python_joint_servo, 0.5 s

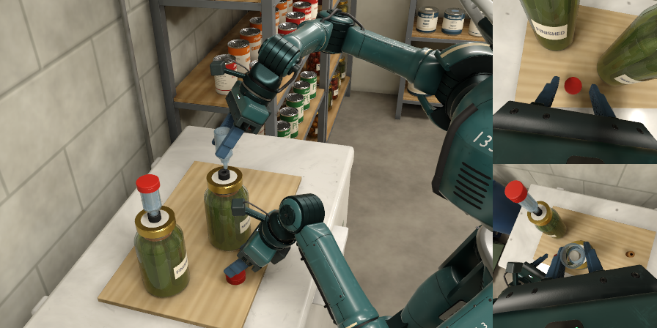R joints 102 40 -84 106 -106 80 55, 543 -126 258, 56 12 -82, 21 -98 -1, 33. L joints 45 16 -53 106 -154 85 34, 517 -4 69, 56 -28 -78, -45 -89 0, 58. Torso joints 391. Base. Camera 465 723 797, 3 -82 -57, -100 0 -5
right.servo_j([1.778, 0.705, -1.470, 1.849, -1.853, 1.389, 0.967])
right.gripper.move(0.033)
left.servo_j([0.780, 0.271, -0.922, 1.842, -2.683, 1.483, 0.592])
left.gripper.move(0.058)
torso.move(0.391)
base.move(0.000, 0.000, 0.000)

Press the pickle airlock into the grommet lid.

right.servo_j([1.756, 0.704, -1.480, 1.848, -1.879, 1.369, 0.972])
right.gripper.move(0.000)
